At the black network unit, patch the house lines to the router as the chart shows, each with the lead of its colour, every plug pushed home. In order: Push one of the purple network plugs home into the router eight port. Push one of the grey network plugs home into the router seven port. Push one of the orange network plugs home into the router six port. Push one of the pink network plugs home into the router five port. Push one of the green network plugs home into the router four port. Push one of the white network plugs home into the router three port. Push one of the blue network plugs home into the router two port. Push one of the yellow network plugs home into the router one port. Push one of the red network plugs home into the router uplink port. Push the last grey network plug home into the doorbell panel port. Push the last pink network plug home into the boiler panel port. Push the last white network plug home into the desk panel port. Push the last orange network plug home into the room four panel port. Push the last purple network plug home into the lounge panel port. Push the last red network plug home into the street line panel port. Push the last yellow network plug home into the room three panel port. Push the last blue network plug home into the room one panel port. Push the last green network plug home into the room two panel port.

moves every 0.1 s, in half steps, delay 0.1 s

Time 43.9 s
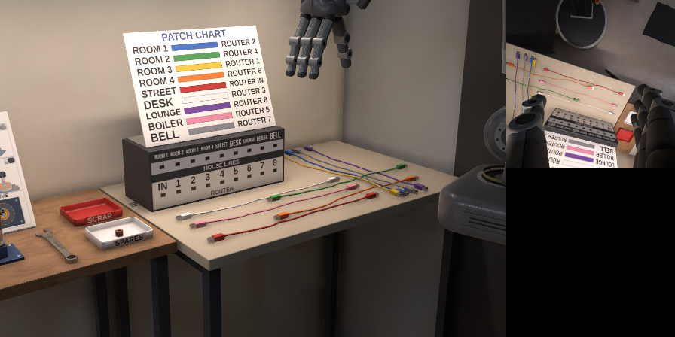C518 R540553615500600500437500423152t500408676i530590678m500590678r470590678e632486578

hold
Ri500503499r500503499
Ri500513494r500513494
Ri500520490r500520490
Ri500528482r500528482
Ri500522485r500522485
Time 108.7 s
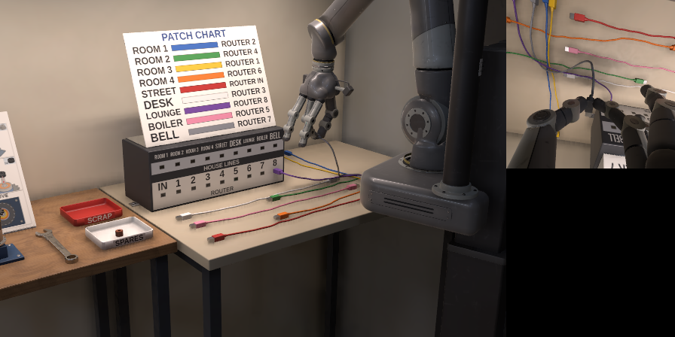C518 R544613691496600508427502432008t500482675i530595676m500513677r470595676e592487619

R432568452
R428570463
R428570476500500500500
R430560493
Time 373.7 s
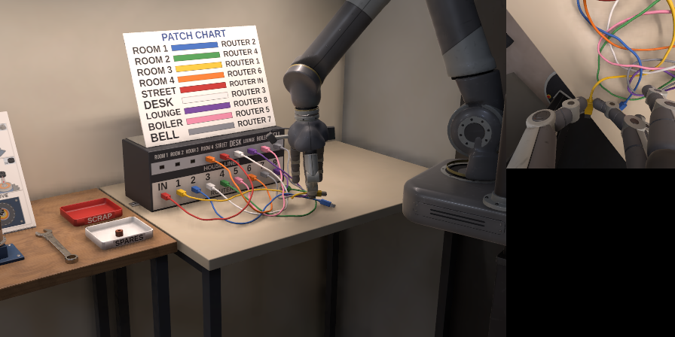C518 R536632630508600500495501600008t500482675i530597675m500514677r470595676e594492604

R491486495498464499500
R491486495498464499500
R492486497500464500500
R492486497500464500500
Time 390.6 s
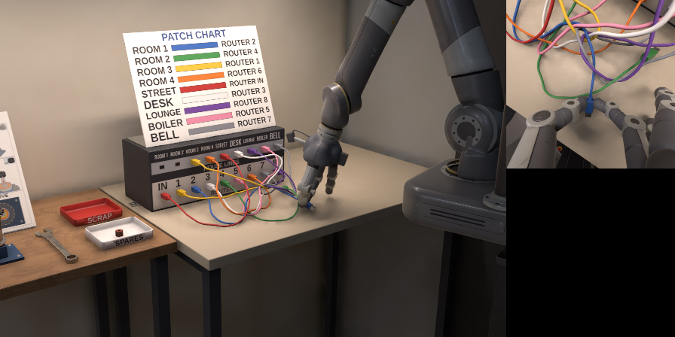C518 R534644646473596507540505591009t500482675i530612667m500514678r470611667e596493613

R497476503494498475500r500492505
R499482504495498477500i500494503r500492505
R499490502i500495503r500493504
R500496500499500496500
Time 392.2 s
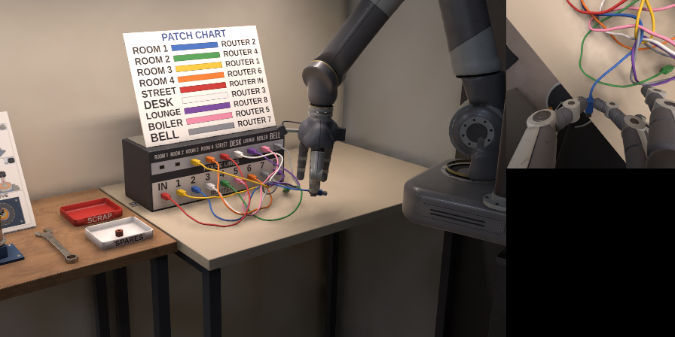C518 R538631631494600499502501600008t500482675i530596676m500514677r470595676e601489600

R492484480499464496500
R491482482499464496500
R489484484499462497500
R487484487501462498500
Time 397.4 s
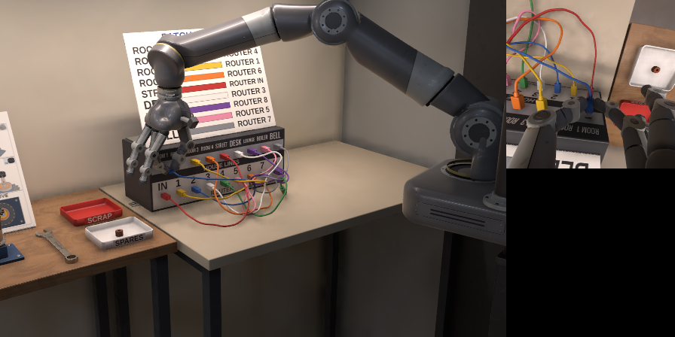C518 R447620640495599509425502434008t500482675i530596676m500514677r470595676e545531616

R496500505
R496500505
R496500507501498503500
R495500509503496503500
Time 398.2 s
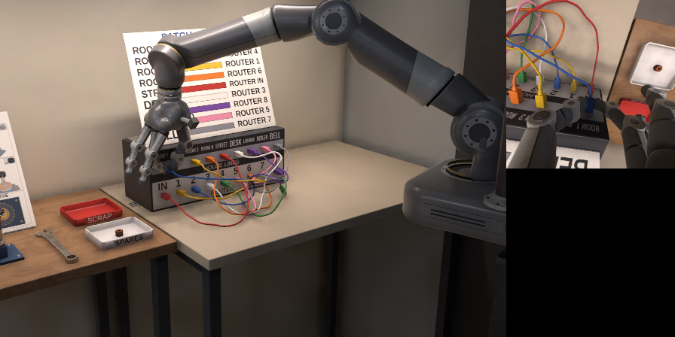C518 R446620641493599511427502432008t500482675i530596676m500514677r470595676e545531617

R499502502500500500500
hold
hold
hold
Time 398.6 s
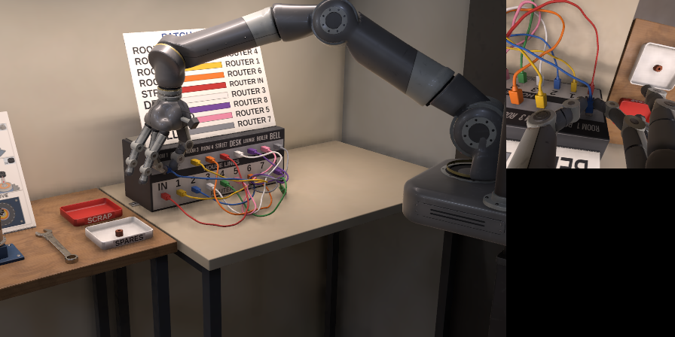C518 R446620641493599510427502432008t500482675i530596676m500514677r470595676e546531617

hold
R500500500
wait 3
R497500503502500501500t500515494m500476489
R496500507503500503500t500503499m500496499
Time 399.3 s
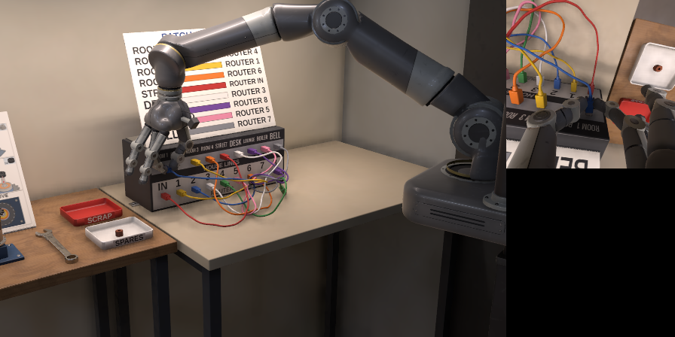C518 R446620641493599510427502432008t500482675i530596676m500514677r470595676e546531617

R496500507505500504500t500499500m500501500
R497502503505500504500t500498500m500502500
R503504492503504505500t500498500m500503500
R511504480499506508500
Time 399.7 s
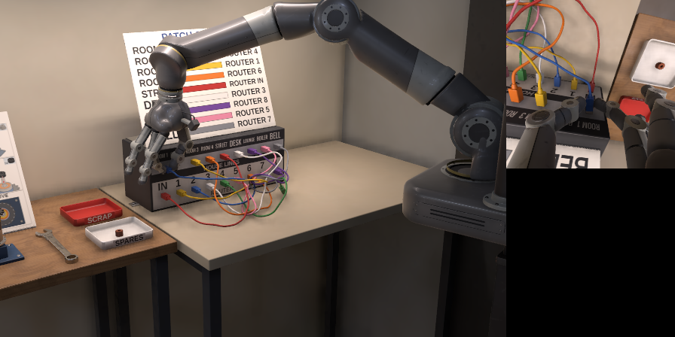C518 R445620642490599514427502432013t500479676i530596676m500516678r470595676e546529616

R515504475499508510500t500499499
R514504477499508510500t500501500i500529481m500496500r500529481
R508504484t500501500m500495500
R504500495t500499500r500525483
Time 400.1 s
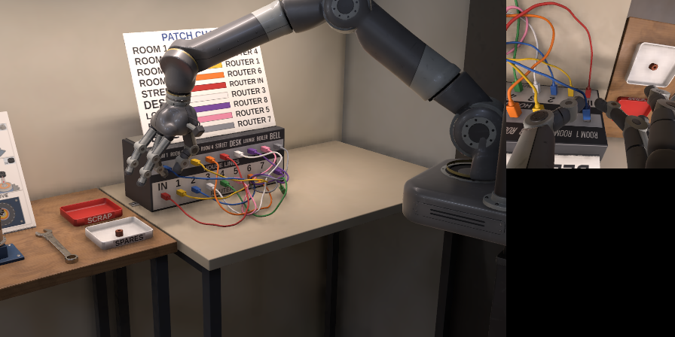C518 R448621637484598514423496436015t500478676i530609669m500516678r470608669e551523615

R502500501500500500500m500495500
R499500502m500495500
R499500504m500495500
R499500504m500495500
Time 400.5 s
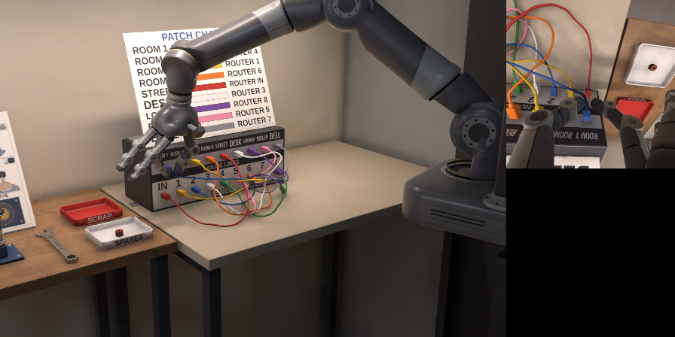C518 R448621637484598514423496436010t500477676i530624657m500510678r470624657e552522614

Rm500495500
Rm500495500
Rt500503499m500495498r500500501
Rt500513496i500495504m500483491r500495504
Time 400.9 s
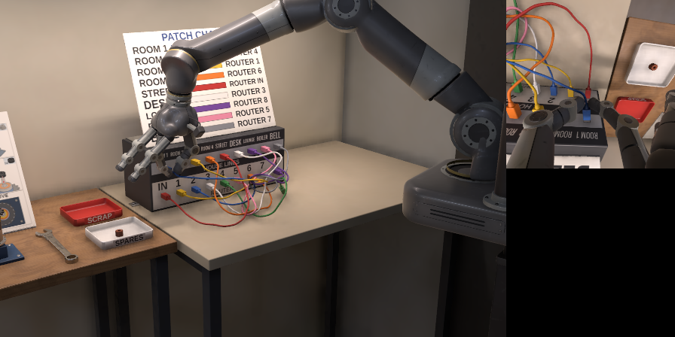C518 R448622637484598514423496436005t500477676i530624657m500505678r470624657e551522614

Rt500505500i500501500m500501500r500500501
R496498499t500501500m500498500
R494498498t500514495i500498502m500479489r500502498
R492500497t500527487i500493506m500461474r500497502
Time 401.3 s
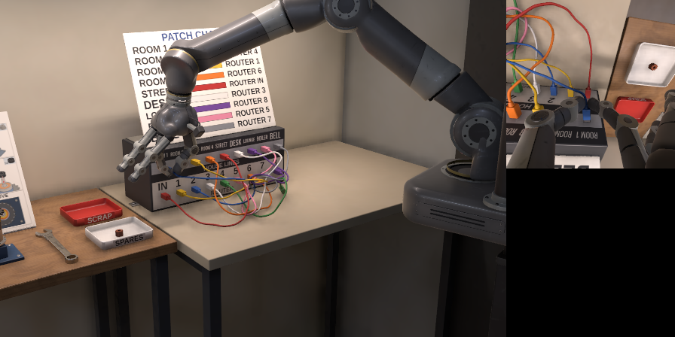C518 R448621637484598514423496436002t500478676i530624658m500504678r470622659e551522614

R490500499t500534482m500454464r500492506
R491500501i500492506r500492506
R492500506i500492506r500495503
R490500511i500492506r500499501
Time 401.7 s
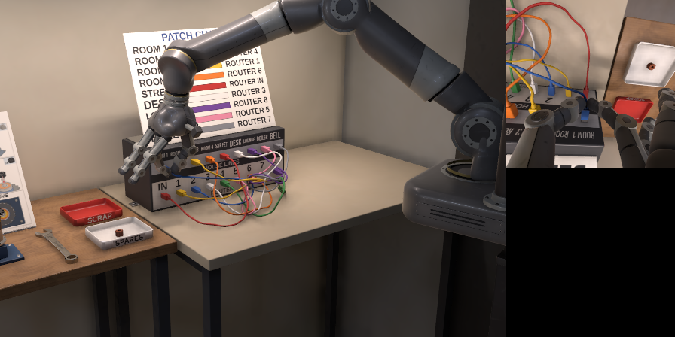C518 R446622636484598513423496437000t500479675i530615665m500502677r470609669e550523614

R488500517t500532483i500492505r500501500
R487498521i500492505
R483498524i500493504r500501499
R483502524i500492504r500498501
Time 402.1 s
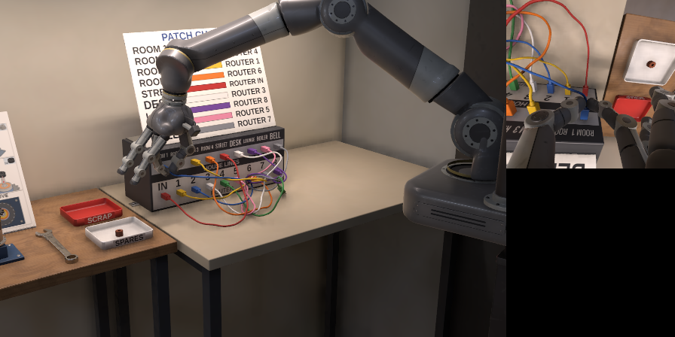C518 R445621638485598513423496437000t500479675i530606671m500502677r470608670e549525615

R483500526r500496502
R487502519i500494503r500496503
R497502509i500494503r500496502
R504502501
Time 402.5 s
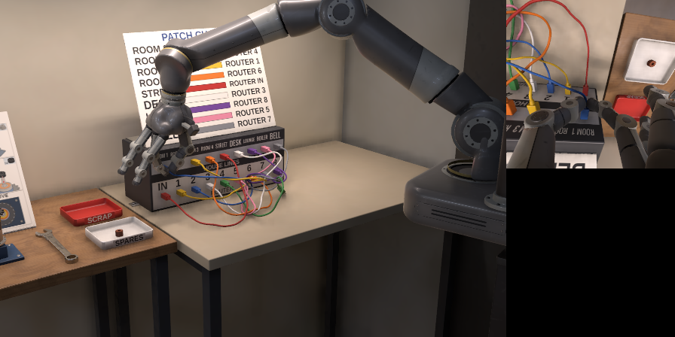C518 R445621638485598513422496437000t500479675i530598675m500502677r470605672e548526615

R506502496i500497501r500501499
R504500493r500498501
Rr500497502
Rr500496502
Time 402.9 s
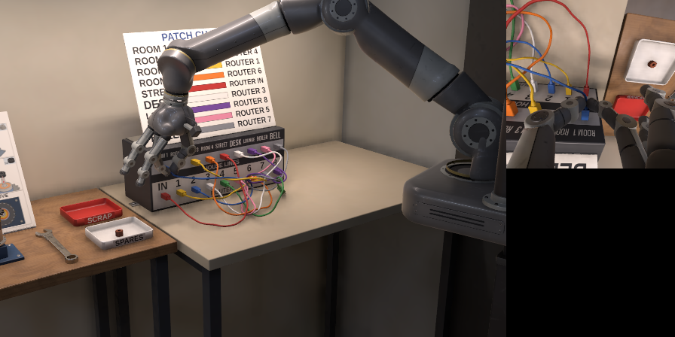C518 R446621638484598514423496437000t500480675i530594676m500502677r470603673e550524614

hold
R501500496
Rt500527487i500505498m500463473r500504497
R501498496t500512495i500516492m500489490r500515491
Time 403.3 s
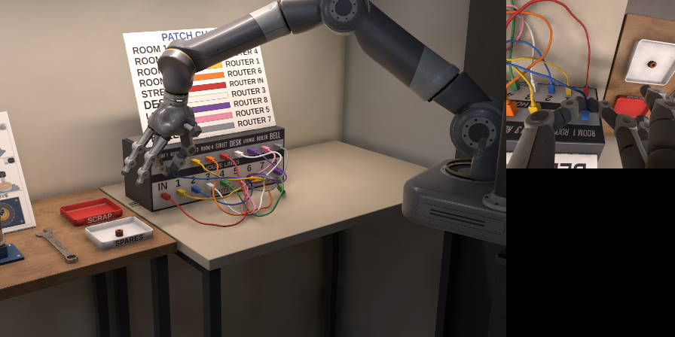C518 R446621637484598514423496436000t500480675i530594676m500502677r470599675e550524614

R511490493500504500500t500497500i500522487m500516500r500520487
R523478487500508500500t500492501i500518488m500523501r500521485
R548472484498518499500t500490502i500515489m500525502r500512491
R570468494498528499500t500492501i500511491m500515502r500507494
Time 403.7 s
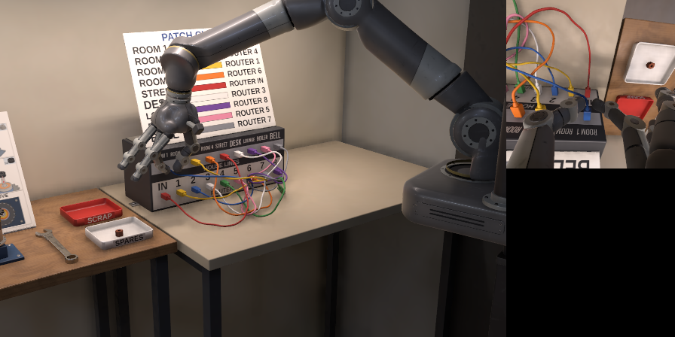C518 R449618636484598515420496440017t500477675i530615664m500517677r470620661e552521613

R585474505497532497500t500497500m500505500
R594478511497532497500m500499500r500502498
R599484512497532497500
R600486515497532497500
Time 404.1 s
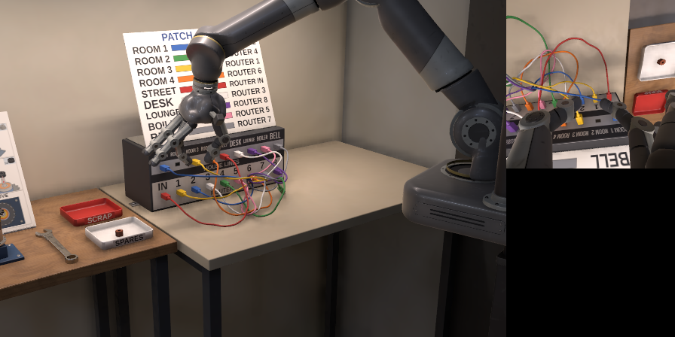C518 R468613636489598516408496461031t500472676i530624657m500526678r470623658e564508610

R602488518497532497500
R602490518497532497500
R602492518497532497500r500503497
R600494517496532499500
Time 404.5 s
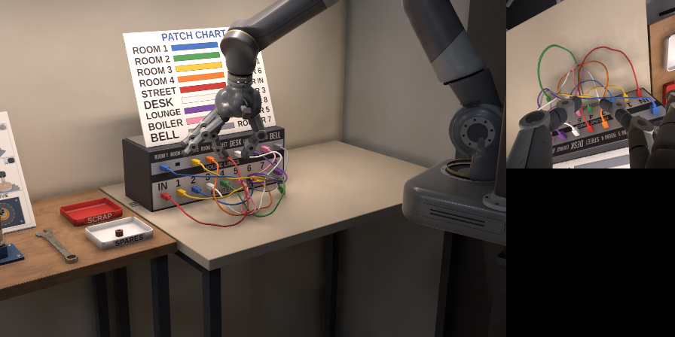C518 R491611640493598516401496484030t500472676i530624657m500526678r470623659e579498607

R595498518496530499500
R592500516497530497500
R577504516497526497500
R559510512499522497500
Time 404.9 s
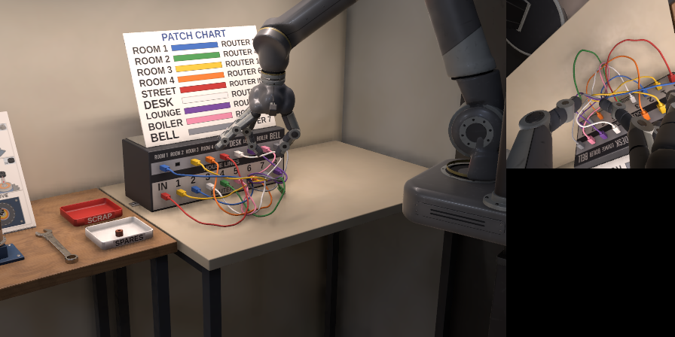C518 R512610643497599515400496508030t500472676i530624657m500525678r470622659e593492603

R540514507499514497500
R522516503
R509514503
R504508501
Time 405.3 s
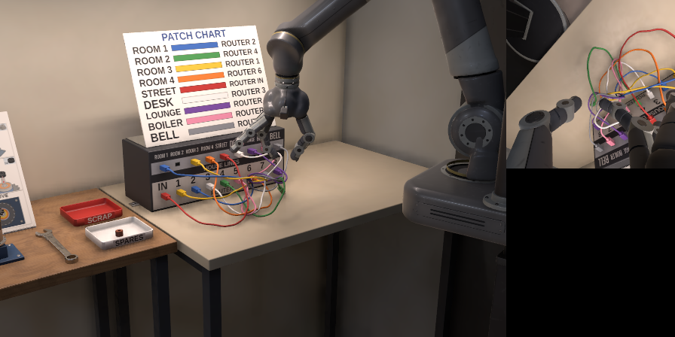C518 R520613644499599514401496516030t500472676i530624657m500525678r470622659e597491602

hold
hold
R500502500500494500500m500499500r500502498
R500506500500486500500t500503499i500498502m500495498r500501499
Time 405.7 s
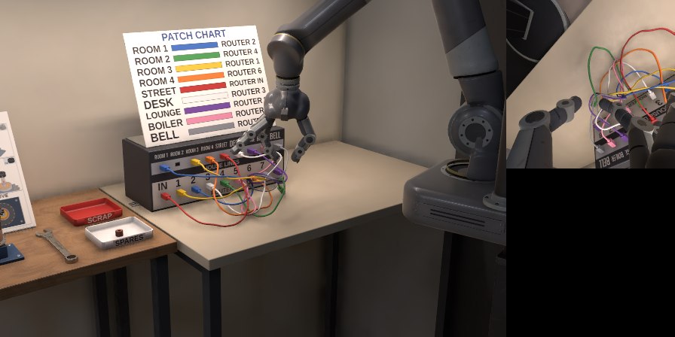C518 R520614644499599514401497515030t500472676i530624657m500525678r470622659e596491602

R499512502500476500500t500501500i500501500m500499500r500502498
R499518504500470500500t500502499i500499501m500497499
R499524504500466500500t500504499i500494505m500494499r500499500
R499526504499466502500t500499501i500501500m500502501r500504497
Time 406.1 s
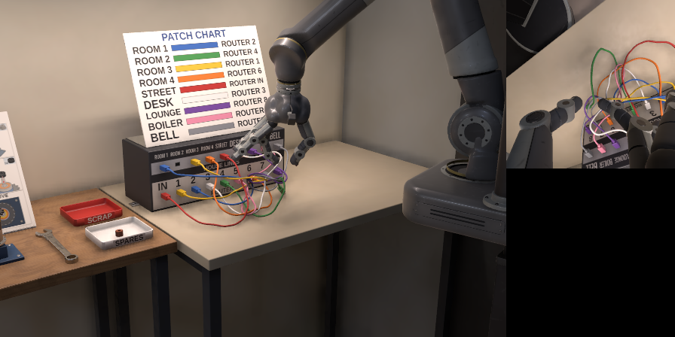C518 R520617645496599514400497496026t500474675i530624658m500523677r470621660e596491603

R499528504499466502500t500499501m500503501
R499528504502466501500
R499528504502472501500
R497526501500480500500
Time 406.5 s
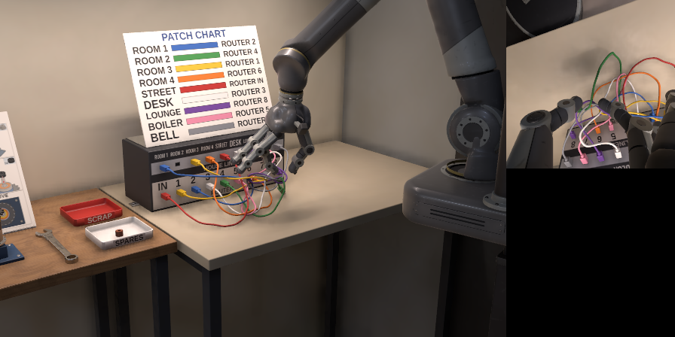C518 R519624646493599513405497470027t500473676i530624657m500524678r470623659e594492606

R497526503500490500500r500502498
R499530504
R499532502
R500532500
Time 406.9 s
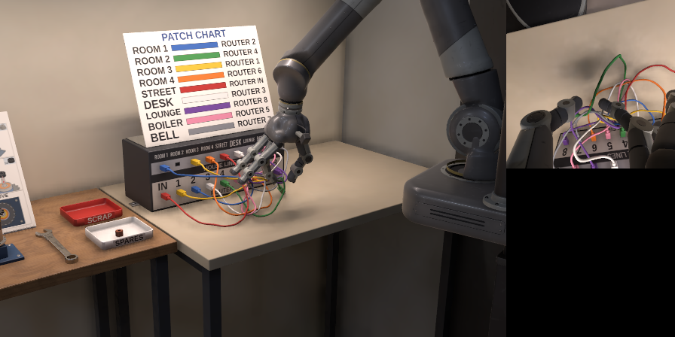C518 R519630646492599512407497464028t500473676i530625657m500524678r470623659e591494609

R500532500r500503497
R499528502
R500516500
R500504500
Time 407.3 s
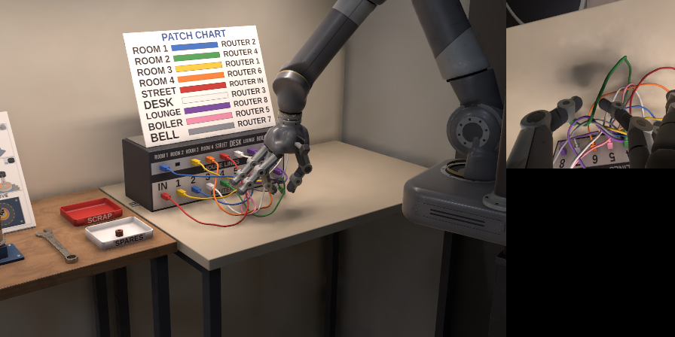C518 R519637646492599512407497464028t500473676i530625657m500524678r470622659e587496611

hold
Rt500504500m500496500r500502498
Rt500505500
Rm500496500
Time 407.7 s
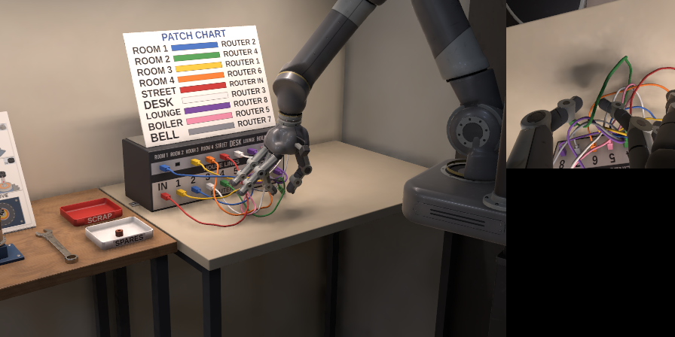C518 R519637646492599512407497464025t500475676i530625657m500523678r470622659e586496611

Rt500505500m500496500
Rt500505500m500496500
Rm500496500
Rt500505500m500496500
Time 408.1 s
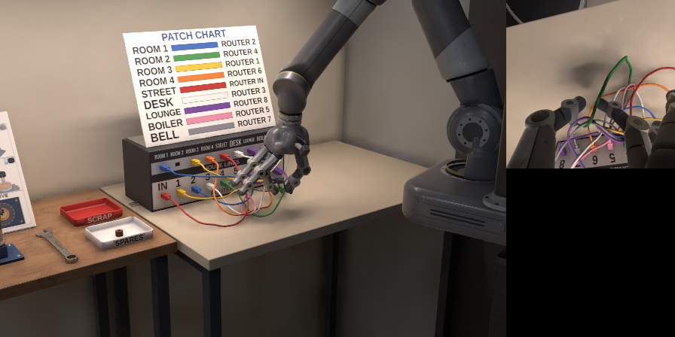C518 R519637646492599512407497464015t500480676i530625657m500518678r470621660e586496611

Rt500505500m500496500
Rm500496500
Rt500505500m500496500
Rt500505500m500496500
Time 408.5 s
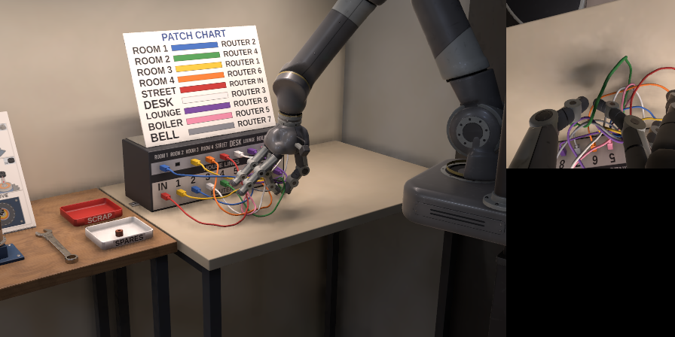C518 R519637646492599512407497464006t500485676i530625657m500514678r470621660e586496611

Rm500495500
R500498500t500504500m500495500
R502484501t500501500m500498500
R503470499t500503499i500498502m500495498r500502498
